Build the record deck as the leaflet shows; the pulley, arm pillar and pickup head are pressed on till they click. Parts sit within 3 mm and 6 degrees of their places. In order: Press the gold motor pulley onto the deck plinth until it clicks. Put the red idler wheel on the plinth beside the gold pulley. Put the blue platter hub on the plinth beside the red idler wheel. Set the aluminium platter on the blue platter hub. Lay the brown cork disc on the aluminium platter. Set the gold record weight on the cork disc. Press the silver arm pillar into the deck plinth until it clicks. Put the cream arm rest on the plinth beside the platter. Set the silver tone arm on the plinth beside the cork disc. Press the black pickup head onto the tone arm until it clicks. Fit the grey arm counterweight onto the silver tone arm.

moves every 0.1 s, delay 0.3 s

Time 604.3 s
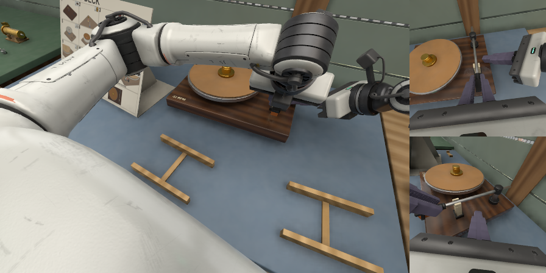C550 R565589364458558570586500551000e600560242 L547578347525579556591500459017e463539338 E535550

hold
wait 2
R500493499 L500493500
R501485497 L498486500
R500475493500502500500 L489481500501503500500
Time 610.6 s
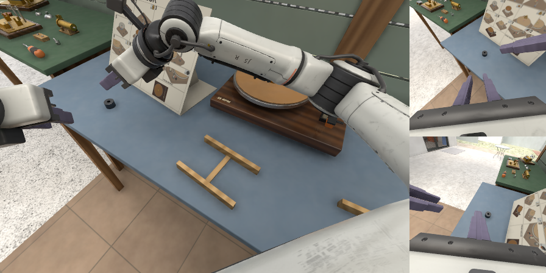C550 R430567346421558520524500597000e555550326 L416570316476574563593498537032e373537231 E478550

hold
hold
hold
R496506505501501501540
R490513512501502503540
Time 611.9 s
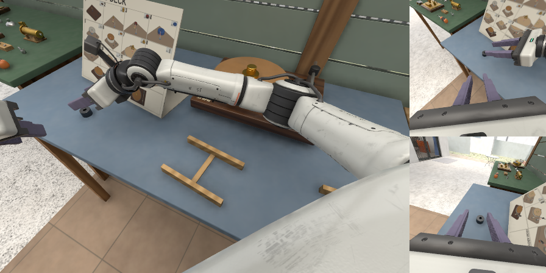C550 R410586359415547525529500596063e540562323 L412570312473574562591498541032e373537225 E475550

R497506503
hold
hold
hold
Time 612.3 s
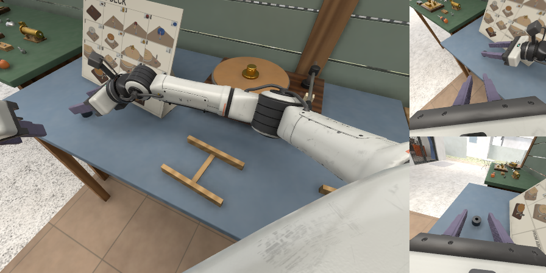C550 R407592362415544528531500595063e536564321 L412570312473574562591498541032e374537225 E475550

R497505501500500501500
R495511502
R493516503
R493516503
R494513502
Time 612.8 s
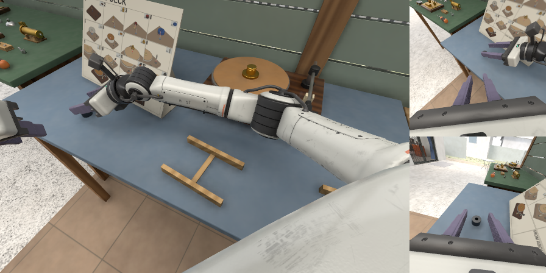C550 R406593362414544528531500595063e535565320 L412570312474574562591498541032e373537225 E475550

R496509502
hold
R500502500
hold
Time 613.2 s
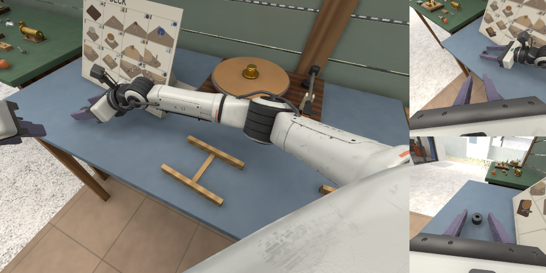C550 R403599364414543528531500595063e531566318 L412570312473574562591498541032e373537225 E475550

R500500500500500500460
R500500500500500500460
R500500500500500500460
R500500500500500500460
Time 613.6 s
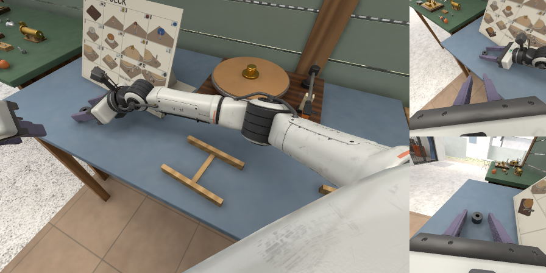C550 R403600364414543528531500595063e531567318 L412570312474574562591498541032e373537225 E475550

R500500500500500500470
hold
hold
hold
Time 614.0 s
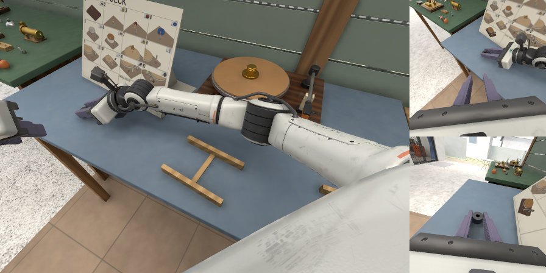C550 R403600364414543528531500595031e531567318 L412570312474574562591498541032e373537225 E475550

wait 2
R500491500
R501480500
R502465500501499499500
R504455500
R508450500500499499500
R512450500501498497500e511471513
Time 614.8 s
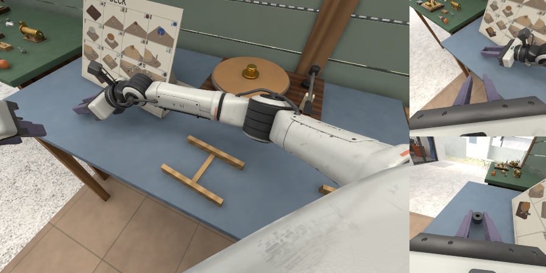C550 R403592364414544528530499595031e532563320 L412570312474574562591498541032e374537225 E475550

R518451500502497496500
R523453500502496495500
R530458501503495493500
R537463501504493492500
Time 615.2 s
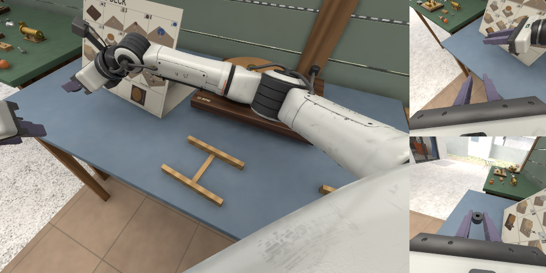C550 R409570364416547526528496596031e537552326 L412570312474574562591498541032e374537225 E475550

R543471501504492491500
R547478501504492489500
R551486501505492488500
R553491501505491488500
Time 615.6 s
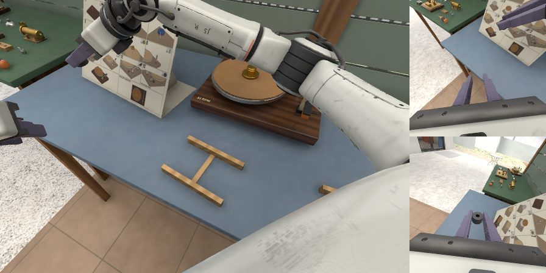C550 R424554364419555521518489598031e547541329 L412570312474574562591498541032e373537224 E475550

R555497502505491488500
R556500502505491487500
R556503503505491487500
R555503505505491487500
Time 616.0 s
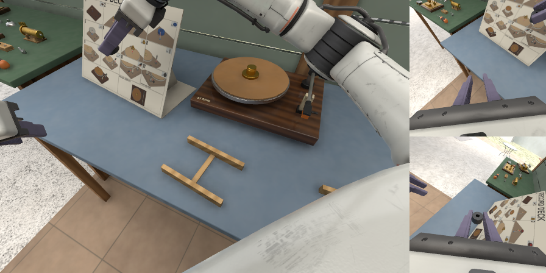C550 R447549364428567517503479598031e561535330 L412570312474574562591498541032e373537224 E475550

R555503506505491487500
R556503507505491487500
R556503509505491487500
R556503510505491487500
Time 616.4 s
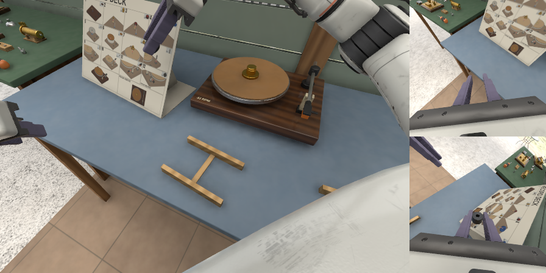C550 R472550366440579514485472595031e573532329 L412570312474574562591498541032e373537224 E475550

R555503511505491487500
R555502513505491487500
R555502514505491487500
R554501514506491487500
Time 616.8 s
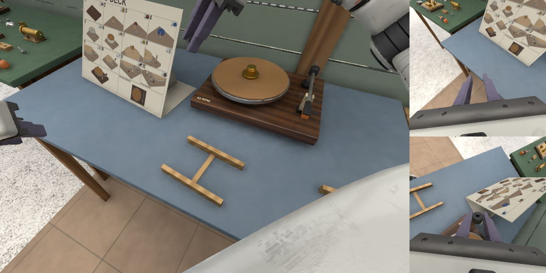C550 R496551370454588513466469589031e583529326 L412570312474574562591498541032e373537224 E475550

R554501515506491487500
R554501516505491487500
R554501517505492487500
R553501519506492487500
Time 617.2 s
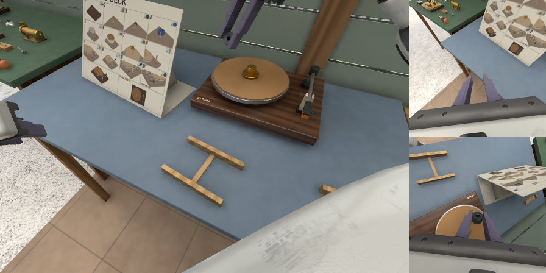C550 R520552376469594516449470580031e589527323 L412570312474574562591498541032e373537225 E475550

R553500520506491487500
R552500520506491487500
R552500521506491487500
R552500521506491487500
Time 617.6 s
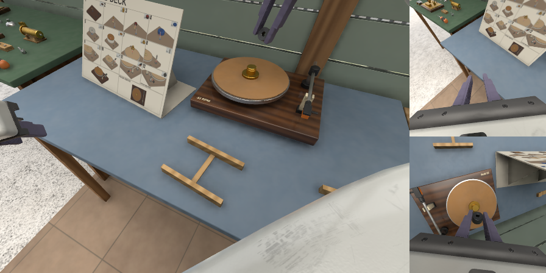C550 R544552384485597520433475570031e594525320 L412570312474574562591498541032e373537225 E475550

R552501522506492488500
R551503523506491488500
R550507523505491487500
R548512522506492488500
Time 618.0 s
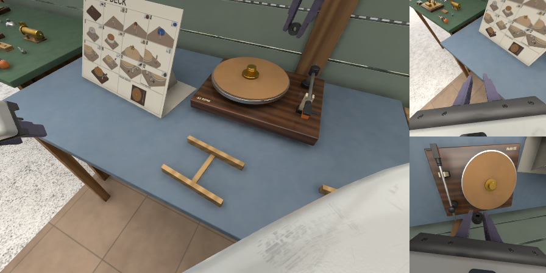C550 R567553394500596527421484559031e598524318 L412570312474574562591498541032e373537225 E475550

R545521520506493489500
R539529518505493490500
R526538512503495493500
R514544506502497496500
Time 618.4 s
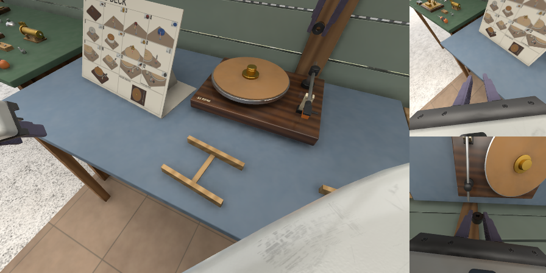C550 R589558403513592536412494547031e603526315 L412570312474574562591498541032e373537225 E475550

R505542501
R499534497
R496520493
R496508491
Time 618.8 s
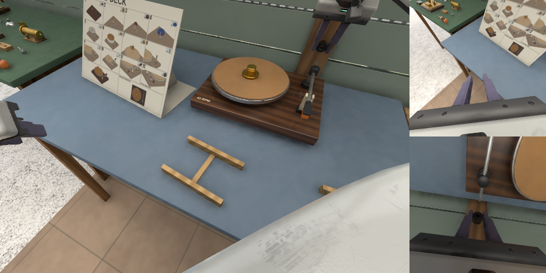C550 R596576407518590539409500542031e608532311 L412570312474574562591498541032e373537224 E475550

R497502494
hold
hold
hold
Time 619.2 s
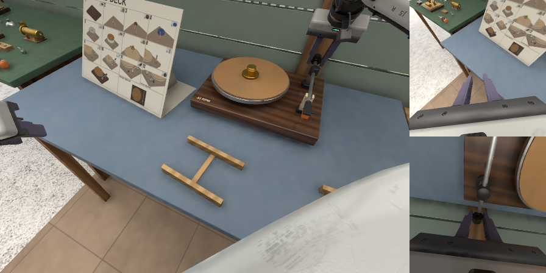C550 R595582404518590540409499542031e611534309 L412570312474574562591498541032e373537225 E475550

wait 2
R498497496501501500500
R495496492502501499500
R496497491
R497499492
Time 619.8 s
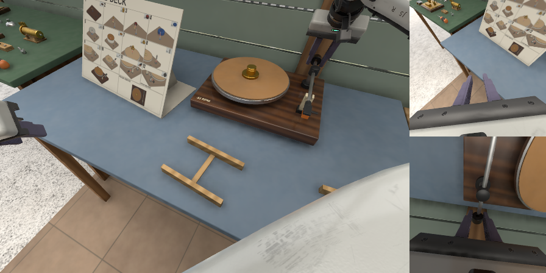C550 R595582404518590539410499543031e611534308 L412570312474574562591498541032e373537225 E475550

R497500493
R496500493
hold
R495500493
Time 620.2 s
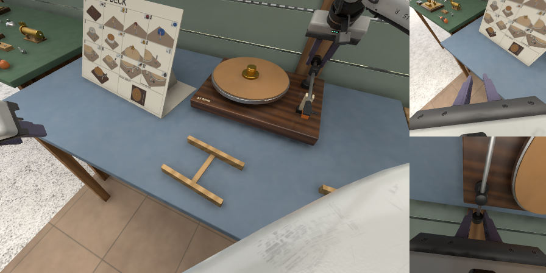C550 R593581401519589541410499543031e613534306 L412570312474574562591498541032e373537224 E475550

hold
hold
hold
R497500496
